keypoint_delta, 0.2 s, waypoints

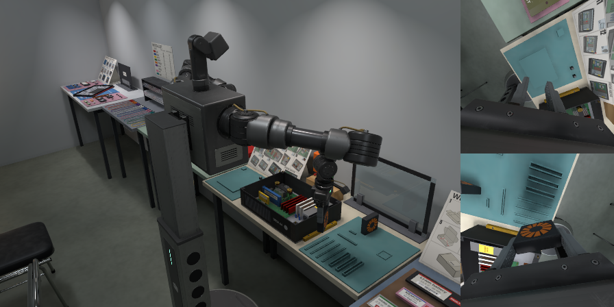R 304 865 1264, 0 100 0, -45 0 -89, 80. L -64 822 1914, 0 100 0, 100 0 -8, 33. Base. Camera 1054, -3 42 91, 100 7 0

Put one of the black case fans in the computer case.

R458499558481500498519500504 L500500501500501499500501499 B500500500
